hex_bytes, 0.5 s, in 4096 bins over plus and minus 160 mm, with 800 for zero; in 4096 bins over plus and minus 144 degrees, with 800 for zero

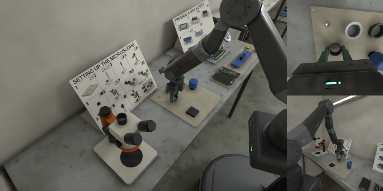R 140 753 713, 0 100 0, 55 0 84, 41. Base. Camera 1564, -2 72 70, 100 3 0

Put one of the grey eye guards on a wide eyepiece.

63D4A34467EE860814B7E800800800
